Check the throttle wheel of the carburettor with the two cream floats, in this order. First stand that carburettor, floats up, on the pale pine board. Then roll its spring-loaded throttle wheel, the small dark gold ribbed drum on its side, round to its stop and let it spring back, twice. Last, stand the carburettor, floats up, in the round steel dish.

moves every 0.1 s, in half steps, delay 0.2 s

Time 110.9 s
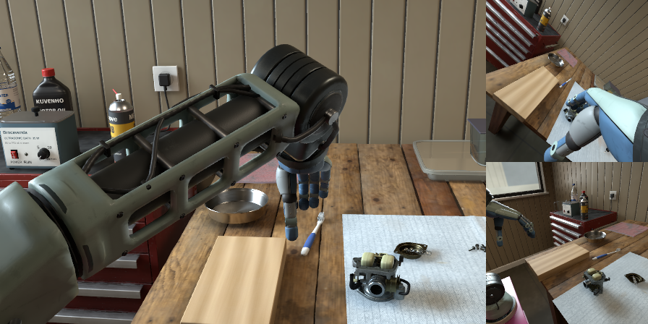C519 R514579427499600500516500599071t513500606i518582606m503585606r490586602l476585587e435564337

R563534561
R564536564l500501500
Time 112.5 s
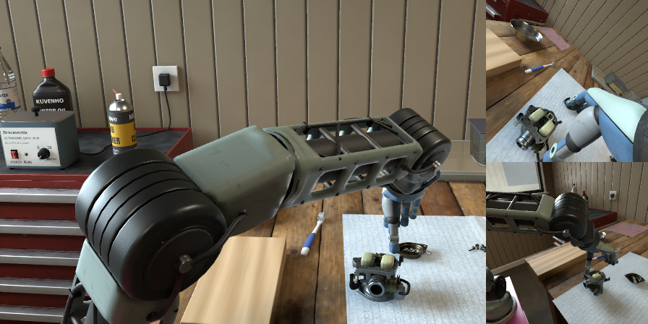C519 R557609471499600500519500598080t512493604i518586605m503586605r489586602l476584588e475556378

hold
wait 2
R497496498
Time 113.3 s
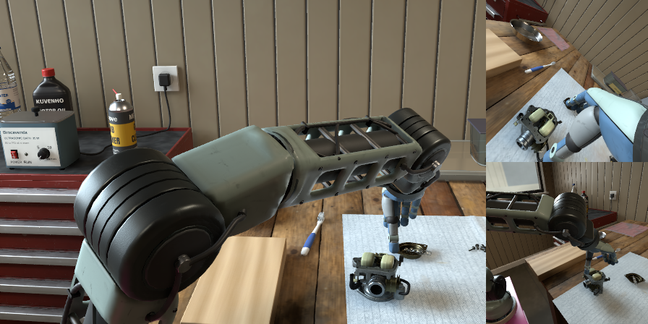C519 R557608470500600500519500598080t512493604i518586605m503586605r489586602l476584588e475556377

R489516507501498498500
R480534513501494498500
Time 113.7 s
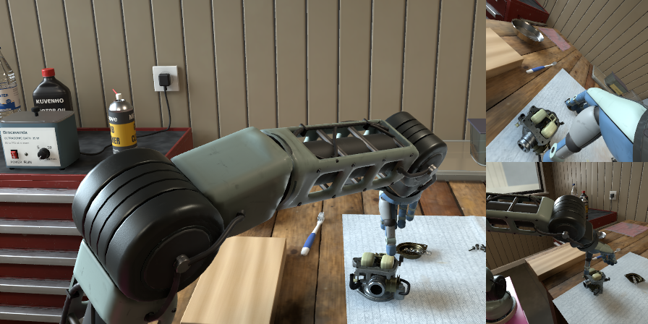C519 R555612472500600500517500599080t512493604i518586605m503586605r489586602l476584588e475557377

R491542504e509504501
R496528500e503500502
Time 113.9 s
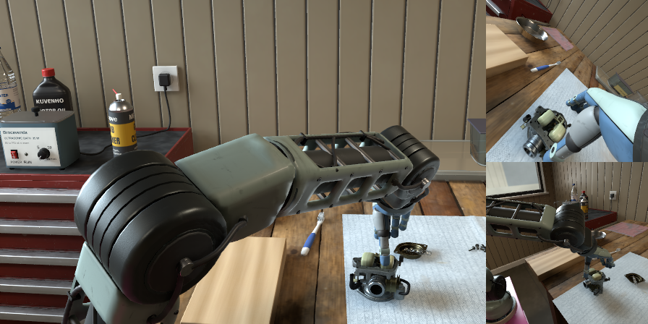C519 R554617473500600500516500599080t512493604i518586605m503586605r489586602l476584588e476557377

R496514500e502500501
Re503502499
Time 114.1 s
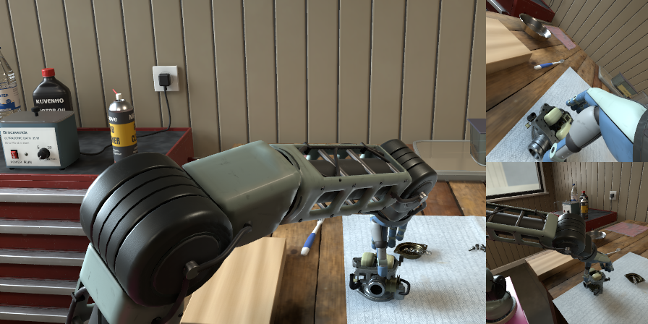C519 R553621473500600500515500599080t512493604i518586605m503586605r489586602l476584588e477557376

hold
hold
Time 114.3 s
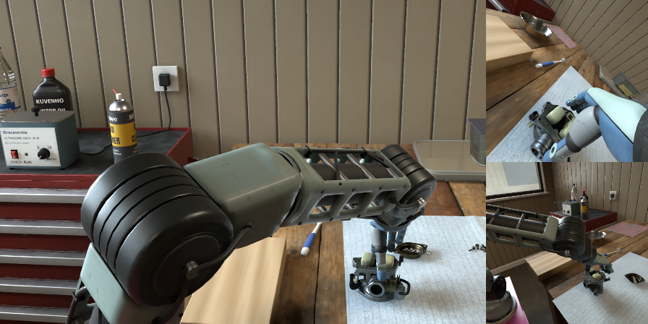C519 R553623473500600500515500599080t512493604i518586605m503586605r489586602l476584588e477557376

hold
R498498499t500510500i500494500m500492500r500492500l500493503
R500498500t500513500i500490500m500488500r500488500l500490504
R500498500t500512500i500490499m500488500r500488500l500490503
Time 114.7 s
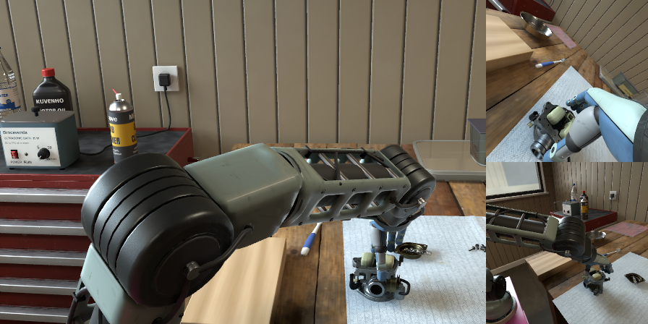C519 R553623473500600500515500599080t512493604i518586605m503586605r489586602l476584588e477557376

Rt500504500i500492500m500495500r500495500l500496501
Rt500499500i500496500m500501500r500496500l500500499
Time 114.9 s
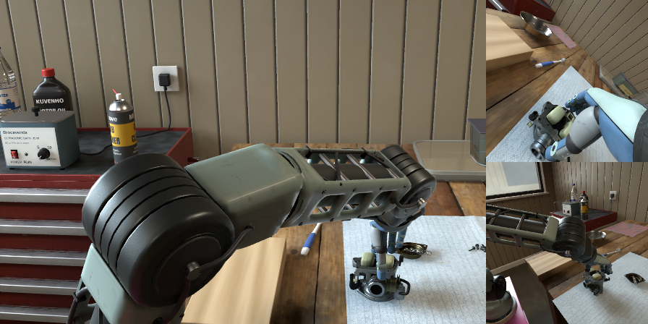C519 R553623473500600500515500599065t513501605i518579606m503579605r490578602l477577591e477558376

Rt500508500i500498500m500499500l500502499
Rt500520499i500494500m500495500
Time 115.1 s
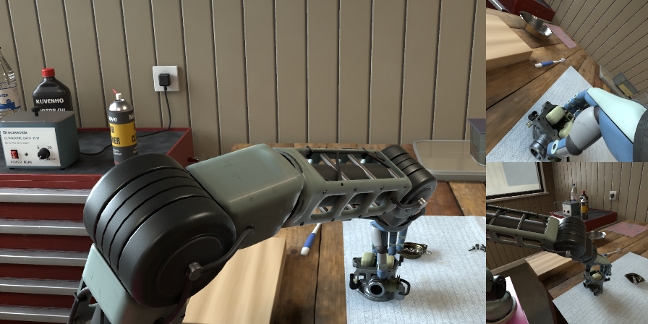C519 R553623473500600500515500599060t513503604i518574605m503577605r490573602l477570593e478558376

Rt501529496i500488499m500492499
R498494499t501530495i499486499m500490499r500496500
R498482499i499485499l499502499
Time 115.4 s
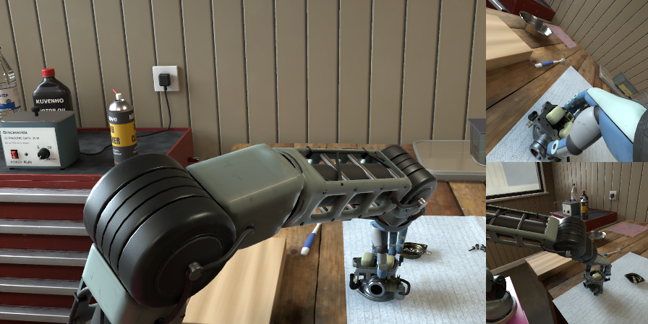C519 R553623473500600500515500599057t513505605i518574605m503577605r490572602l478569593e478558376

R497466498m501489499l499502499
R496452500r500495500l499502499
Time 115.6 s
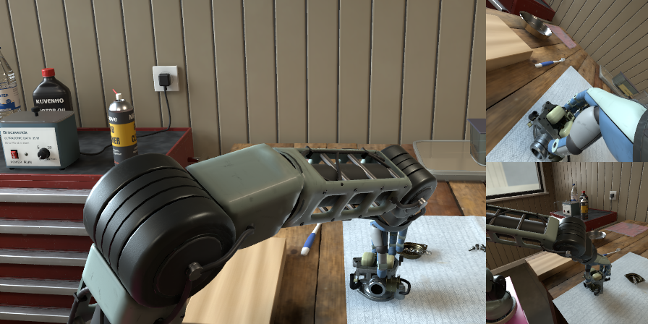C519 R554623473500600500515500599056t513506604i518573605m503577605r489572602l478569593e478558376

R498446499l499503498
R499454497
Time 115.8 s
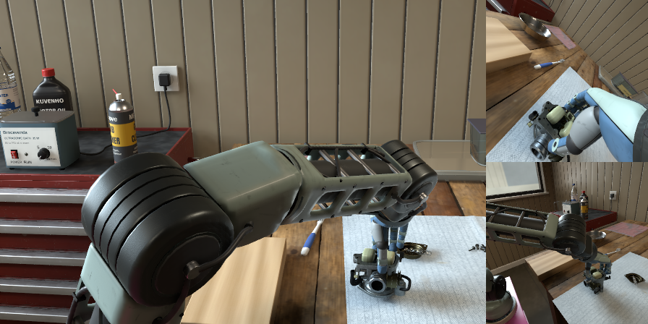C519 R553618473500600500515500599056t513506605i518573605m503577605r489571602l478568593e476557377

R498466499
R496480500
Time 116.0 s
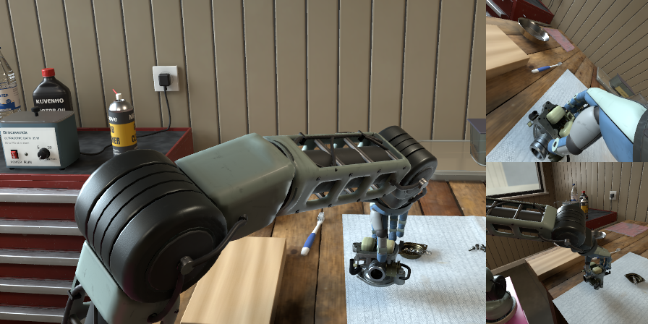C519 R554613473500600500515500599056t513506605i518573605m503577605r489571602l478568593e475556377

hold
hold
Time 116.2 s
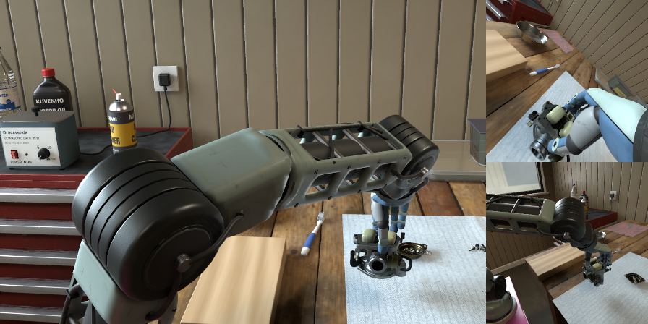C519 R553610473500600500515500599056t513506605i518573605m503577605r489571602l478569593e475556377

hold
R478486501
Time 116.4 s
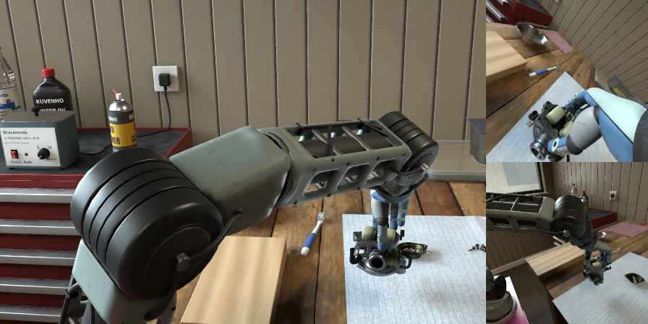C519 R553610473500600500515500599056t513506605i518573605m503577605r489571602l478569593e475556377

R456474503t499528495r501495499l499502498
R433468505e426474520
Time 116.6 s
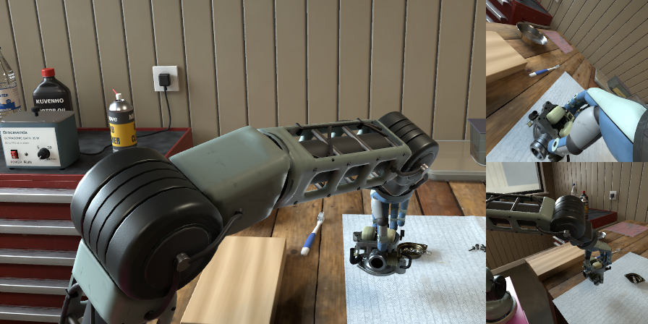C519 R553610473500600500515500599056t513506605i518573605m503577605r489571602l478569593e475556377

R418472507e422478508
R405478511e444492472
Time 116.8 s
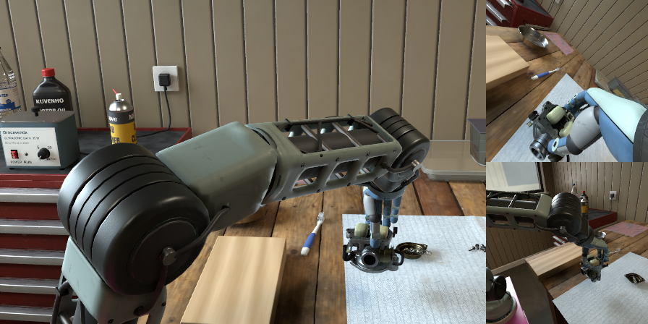C519 R549608474500600500515500599056t513506605i518573605m503577605r489571602l477570593e470554378

R402482509e458500450
R399486510500500500500e461504449
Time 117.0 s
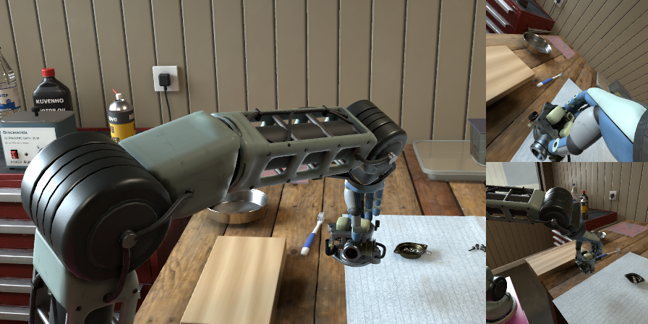C519 R540605475500600500515500599056t513506605i518573605m503577605r490571602l477570592e461552379

R399490510
R399494510
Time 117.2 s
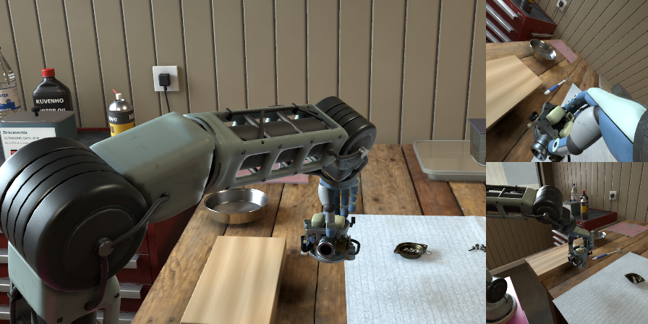C519 R530604476500600500515500599056t512506605i518573605m503577605r490571602l477571591e456552374

R402496509
R411500510
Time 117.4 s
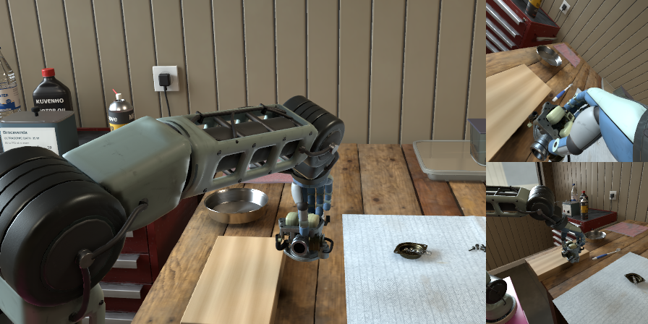C519 R519604477500600500515500599056t512506605i518573605m503577605r490571602l477571591e452552369

R421508509
R436518505
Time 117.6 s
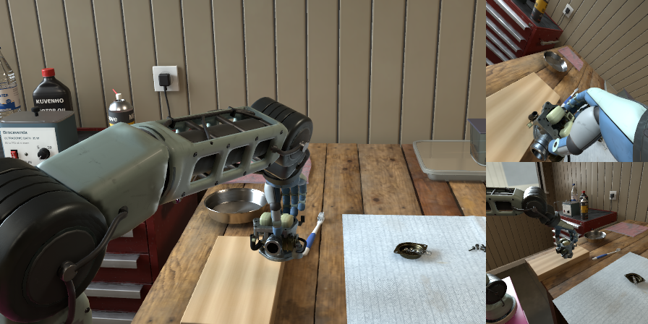C519 R508604477500600500515500599056t512506605i518573605m503577605r490571602l477571591e449553364

R450524504
R467528503
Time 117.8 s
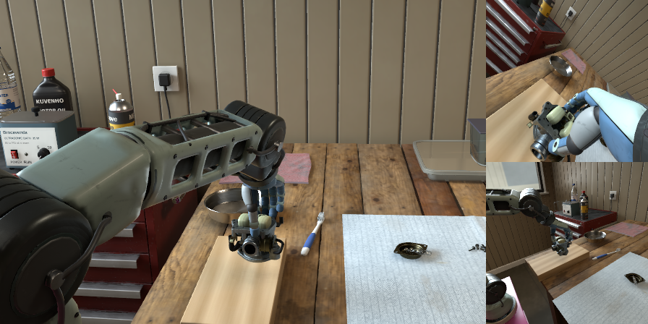C519 R500605479500600500515500599056t512506605i518573605m503577605r490571602l477571591e447554361

R483528501
R493522500
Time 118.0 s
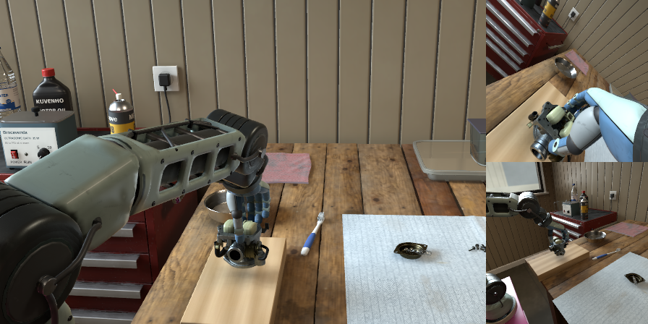C519 R494608479500600499515500599056t512506605i518573605m503577605r490571602l477571591e446554360

R497514498
R498506499t501527495
